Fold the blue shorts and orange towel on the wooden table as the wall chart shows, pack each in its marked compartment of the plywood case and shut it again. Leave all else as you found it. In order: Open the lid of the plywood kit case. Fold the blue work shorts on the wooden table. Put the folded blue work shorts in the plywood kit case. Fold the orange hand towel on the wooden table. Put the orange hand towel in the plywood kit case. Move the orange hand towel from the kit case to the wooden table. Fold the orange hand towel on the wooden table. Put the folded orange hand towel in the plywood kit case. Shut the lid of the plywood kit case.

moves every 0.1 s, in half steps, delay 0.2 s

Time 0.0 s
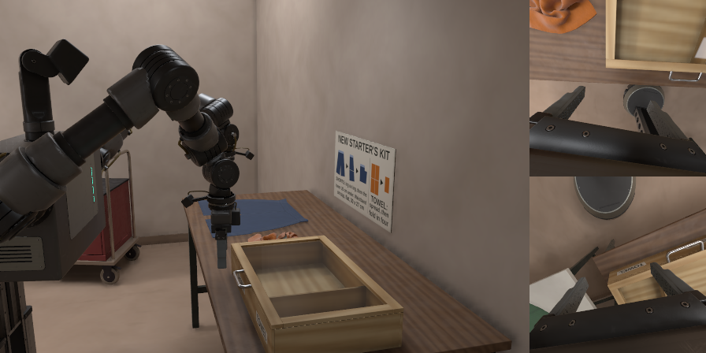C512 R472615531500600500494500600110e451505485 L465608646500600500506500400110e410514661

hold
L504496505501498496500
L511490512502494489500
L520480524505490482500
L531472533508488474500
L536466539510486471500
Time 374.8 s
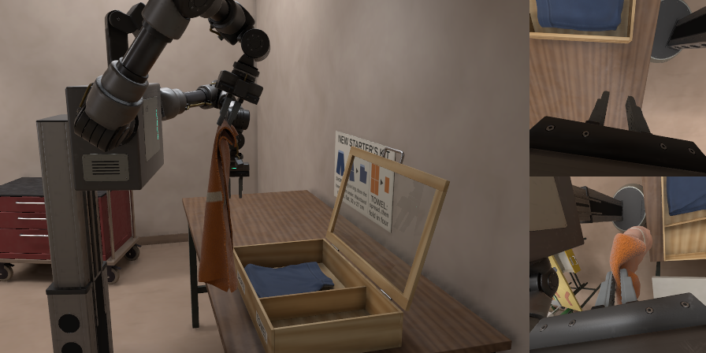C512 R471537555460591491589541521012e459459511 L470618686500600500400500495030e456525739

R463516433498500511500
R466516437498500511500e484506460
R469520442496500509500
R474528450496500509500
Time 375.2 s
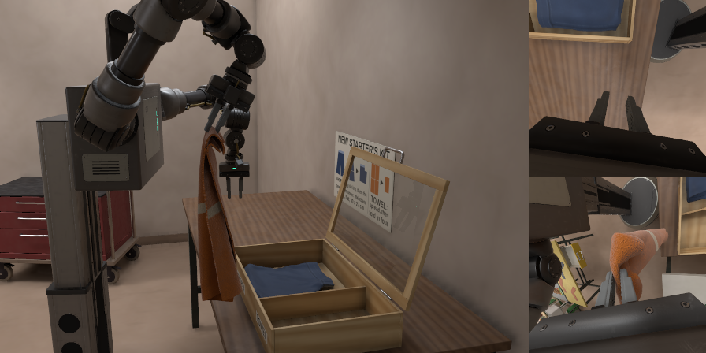C512 R464539542454588489585548521012e456461500 L470618686500600500400500495030e456525739

R479542464497500508500
R487552476
R495564489
R499570497
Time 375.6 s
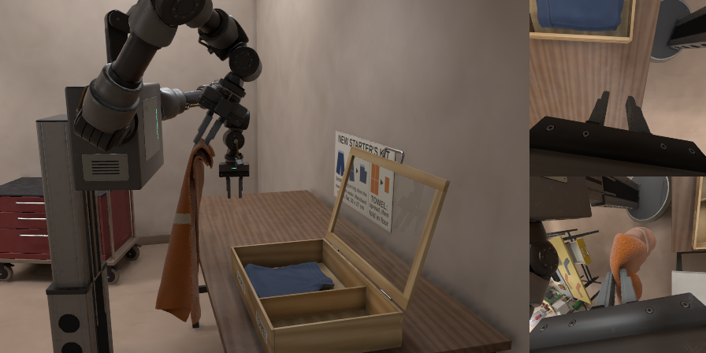C512 R459548532448585488582553520012e457466492 L470618686500600500400500495030e456525739

R499572502
R499572502
R499572502
R498572499
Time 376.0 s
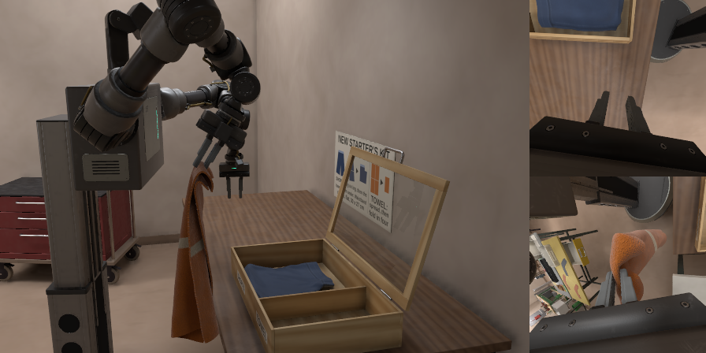C512 R459560532448585487582553520012e463473489 L471618686500600500400500495030e456525739

R498572499
R500572500
R500572500
R500572500
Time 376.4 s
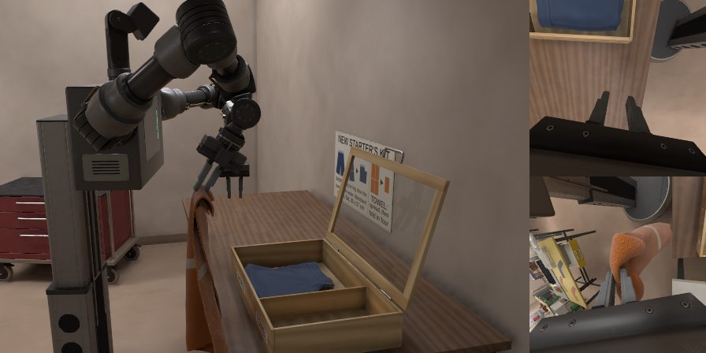C512 R458577532448585488582553519012e473485489 L470618685500600500400500495030e456525739

R498572499
R498572499
R500572500502500497500
R500572500502500494500e523570494
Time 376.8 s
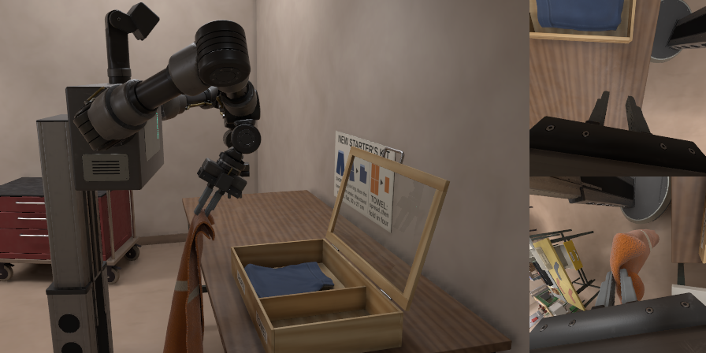C512 R458590532448585487582553519012e478494490 L471618686500600500400500495030e456525739

R500574500501500491500e521580488
R500574500501500491500
R500574500502500489500
R502574501502500489500
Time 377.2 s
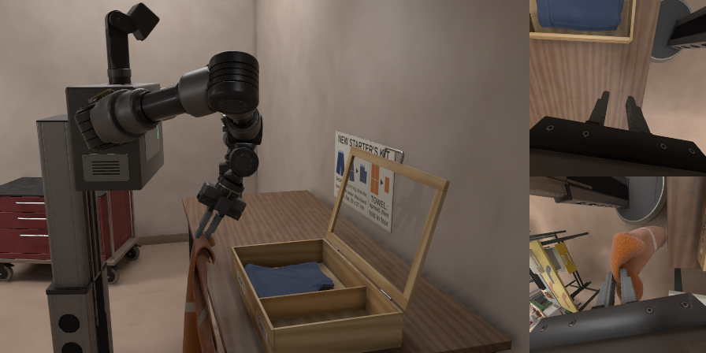C512 R459605532452587488584550520012e483508489 L471618686500600500400500495030e456525739

R502572501502500489500
R502572501501500491500
R500574500501500491500e506574492
R503574499504500491500
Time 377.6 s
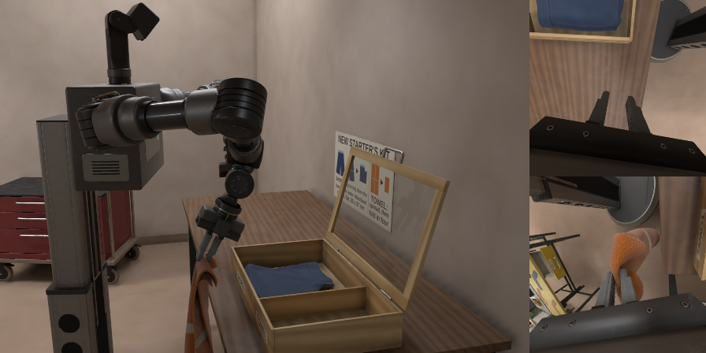C512 R459622532458590489588544521012e487523490 L470618686500600500400500495030e456525739

R501574498504500491500
R503572499502500489500
R502572501502500489500e492570497
R508572503502500487500e489570495
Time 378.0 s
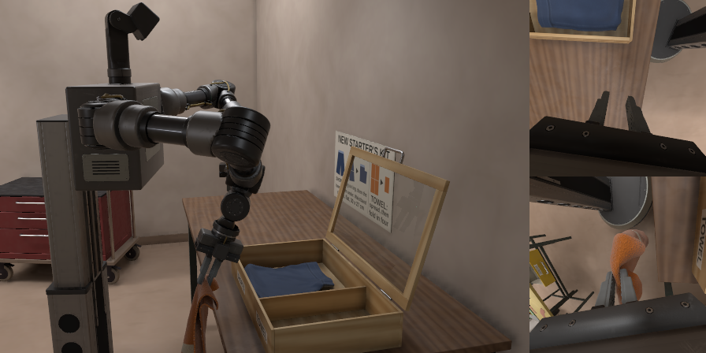C512 R459635532462592491590539522012e486534488 L471618685500600500400500495030e456525739

R515572503504500481500
R521568505505500475500
R519558504507500476500
R516542501505500479500
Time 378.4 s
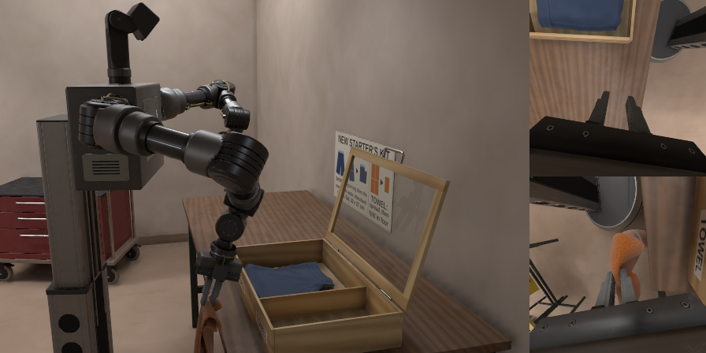C512 R461650533472596493593529522012e485547488 L471618686500600500400500495030e456525739

R509522501
hold
hold
R500498500
